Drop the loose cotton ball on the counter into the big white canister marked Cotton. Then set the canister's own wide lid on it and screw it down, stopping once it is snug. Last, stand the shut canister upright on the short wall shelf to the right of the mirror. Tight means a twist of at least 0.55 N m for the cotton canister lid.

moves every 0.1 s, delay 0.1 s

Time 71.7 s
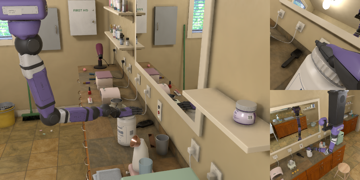C520 R493697642532589533581457539025t555604574i527640592m504649597r482641593l460620581e395649557

R502520486500528498500
R501521485499528498500l500499501
R501521484499527498500l500499501
R500521483499527497500t499500502l500500501
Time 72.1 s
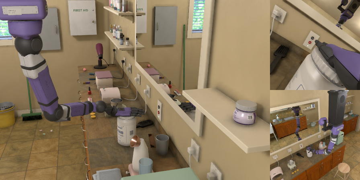C520 R496697640542589518590457505025t556604574i527640592m504649597r482641593l460619582e399645570

R500521482498527497500
R499520483498524497500
R498519483498520497500t496501502l499500500
R498518485499518498500t494501502l500499501
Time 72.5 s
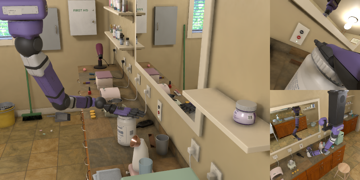C520 R497697637546589503586456475027t559603574i527640592m504649597r482641593l460621580e404637589

R497517485499515498500
R496516485498509497500l500499501
Rt494502501l501498502
Rt494502501
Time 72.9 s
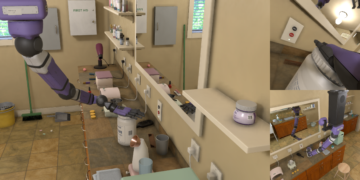C520 R498697637546589497582456463026t557603575i527640592m504649597r482641593l460621580e408631598

Rt494502501l500499502
R497510488l500498503
R496503495500500500500t493502502l500499501
Rt490502502
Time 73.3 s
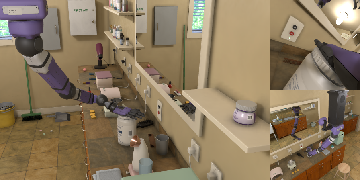C520 R497697636543590496584459464026t559604573i527640592m504649597r482641593l460619583e407632596

R499505495t492502502
Rt494501502l500501500
Rt494501501
R498503495t497500500l500501499
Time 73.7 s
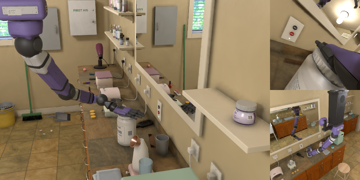C520 R497697636544590496583458464025t552605575i527640592m504649597r482641593l460619582e407631597

R499498494500502496500t498500500l500501499
R500495494501500495500t501499500l500501498
R500494499501492496500t501500500
R499497501500485499500t503500500
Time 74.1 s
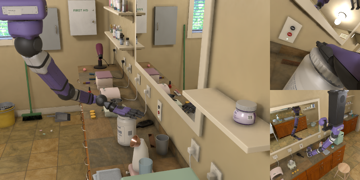C520 R497695635547588497582455465024t550605575i527640592m504649597r482641593l460621581e405635592

R498497504500482500500t504500500
R498498505500477500500t504499499
R496500506500470500500
R495501506501466500500
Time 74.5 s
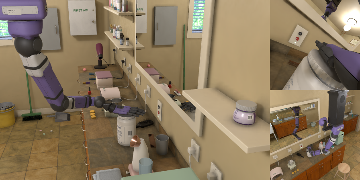C520 R496694637546588510589455493025t554604574i527640592m504649597r482641593l460621580e399645572

R494502506501466500500t501500500
R494505506501468500500
R494510503501478500500
R495515500502490500500
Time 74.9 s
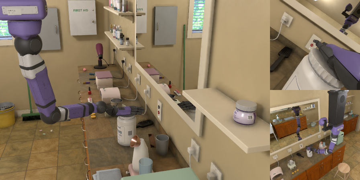C520 R494695640536588529582455534025t556604574i527640592m504649597r482641593l461621580e395649556

R496519498502499501500t501500500
R496522494500504501500
R496527491499511501500t500500501
R497533488499518500500t497500501
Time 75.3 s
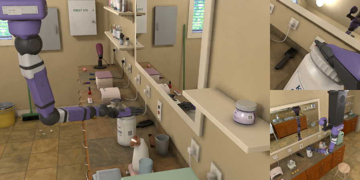C520 R493697640536588531582455534026t559603574i527640592m504649597r482641593l461621580e395648557

R498534486499523499500l499499500
R499532485498525498500
R497501499500497500500t498500501
Rt497501502
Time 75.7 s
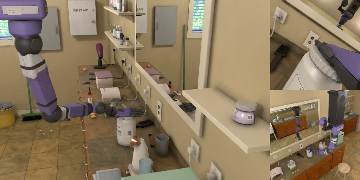C520 R494697639540589522589457513026t556604574i527640592m504649597r482641593l460622580e396648561

R500503498t501499501
Rt499500501
Rt498501500
hold
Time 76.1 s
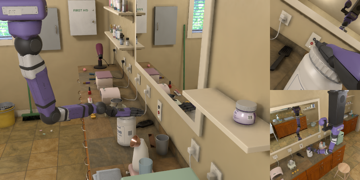C520 R494697639538589526587456522026t556603575i527640592m504649597r482641593l460621580e395649559

R501505501500502499500
R504509502500507498500l501499501
R505513502500510498500
R502517498500510499500l501498501
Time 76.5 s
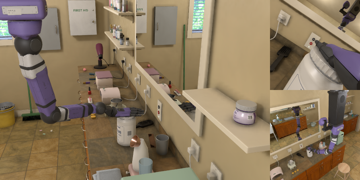C520 R495697640541588525587454517025t555604575i527640592m504649597r482641593l460621581e396648563

R500520493499511500500l500499500
R502522490499517499500
R502524488498523499500l500501500
R501525486498526498500
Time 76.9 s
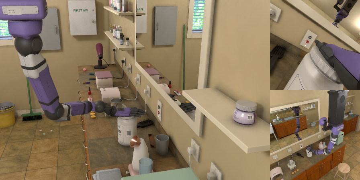C520 R496697639544588517589455500025t556604574i527640592m504649597r482641593l460619581e399645573

R500524484498526497500
R499523483498523497500
R498521484498519497500
R498502497500500500500t496501501
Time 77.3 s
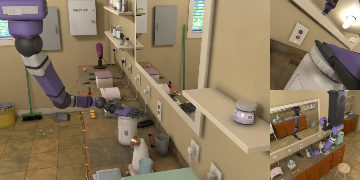C520 R497697638545589504587457476025t557604573i527640592m504649597r482641593l461621580e403639586

hold
hold
Rt497500501l499500499
hold
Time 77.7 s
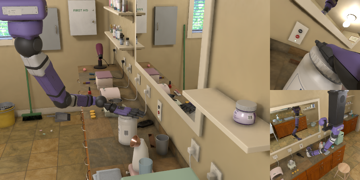C520 R497697638545589504587457476025t555604574i527640592m504649597r482641593l461620581e404639587

R499503497t498500501l499500500
R499497496500499498500t499500501l500500501
R499491495500497498500t500500501
R499485497500493498500t501500500
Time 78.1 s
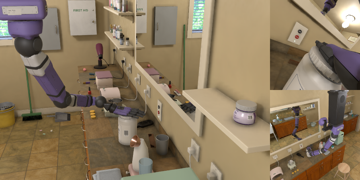C520 R497696637546589505587456477025t553604575i527640592m504649597r482641593l460620581e403640584

R498481500502488499500t502500499
R496481496506487501500l500501499
R495481492510489503500t502500499
R493480489515494505500
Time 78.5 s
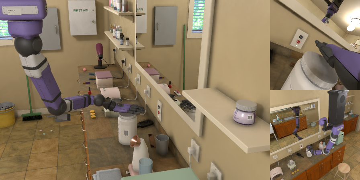C520 R496688636544588517590457489025t555604574i527640592m504649597r482641593l460621581e397646568

R491482484519498508500
R491483482522500509500t501499500
R491483481522501509500
R491483481522501509500t499500500
